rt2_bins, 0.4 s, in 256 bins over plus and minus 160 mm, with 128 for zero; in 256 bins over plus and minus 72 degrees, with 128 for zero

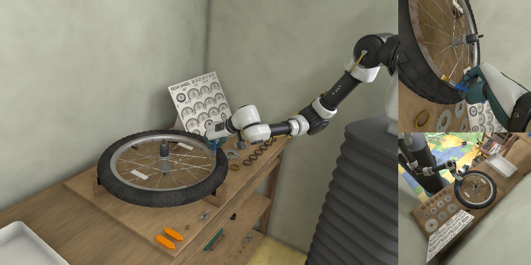R 368 -502 922, -28 -45 -84, 85 -53 0, 8, tips 15 35 124, 24 58 125, 7 59 125, -10 43 56, -22 42 51. Base. Camera 918 328 1477, -44 -77 -45, -88 48 4

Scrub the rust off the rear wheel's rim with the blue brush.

0 122 80 128 128 128 154 255 128 128 128 128 128 128 128 128 128 128 128 128 128 128 128 128 128 128
